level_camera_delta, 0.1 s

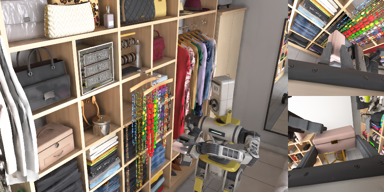R 227 923 1414, -59 4 -81, -81 1 59, 89. L 234 887 1369, -60 39 70, 51 -49 71, 21. Camera 2200, 0 38 92, 100 0 0

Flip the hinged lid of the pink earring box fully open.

R499501499500500500471 L500498501500500500538
